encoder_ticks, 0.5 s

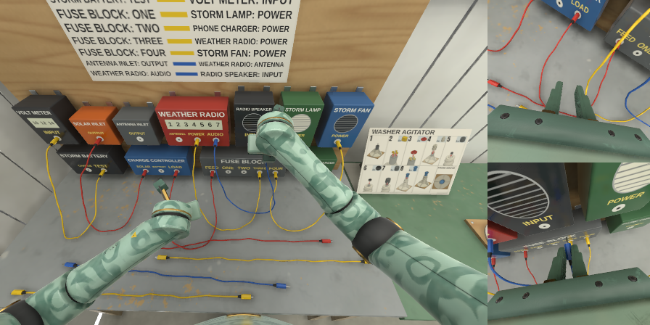R joints 43 7 -43 97 48 -119 85, 553 -68 1053, 59 -2 -81, -3 -100 0, 11. L joints 16 29 -47 121 36 -117 109, 408 189 936, 55 20 -81, 34 -94 0, 23. Torso joints 440. Base. Head 0 47. Camera 115 0 1476, 68 0 -74, 0 -100 0
2542,2131,1559,3157,2591,700,3013,11,2235,2381,1513,3428,2454,714,3283,23,440,0,0,2048,2048,2587

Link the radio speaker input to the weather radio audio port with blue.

2591,2072,1522,3041,2539,772,2997,0,2235,2380,1513,3428,2454,714,3283,23,440,0,0,2048,2048,2586
